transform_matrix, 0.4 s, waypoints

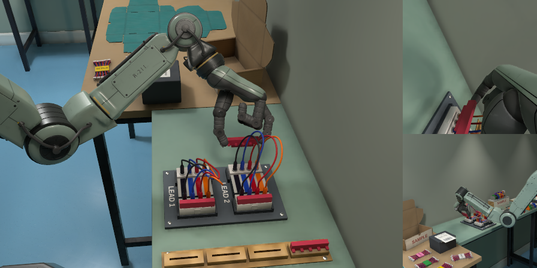R 671 107 86, -3 -57 -82, 100 -3 -1, 42, tips 19 15 145, 19 96 142, 8 54 75, -13 51 68. Base. Camera 516 -525 633, 8 77 -64, 100 -9 1
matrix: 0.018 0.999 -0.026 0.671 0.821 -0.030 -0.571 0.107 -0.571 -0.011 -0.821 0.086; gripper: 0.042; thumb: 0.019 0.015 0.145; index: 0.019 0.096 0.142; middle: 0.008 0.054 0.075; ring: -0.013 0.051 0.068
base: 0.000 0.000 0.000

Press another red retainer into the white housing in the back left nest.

matrix: 0.017 1.000 -0.020 0.674 0.825 -0.026 -0.565 0.103 -0.565 -0.007 -0.825 0.064; gripper: 0.027; thumb: 0.022 0.045 0.138; index: 0.023 0.070 0.136; middle: 0.008 0.054 0.076; ring: -0.013 0.051 0.067
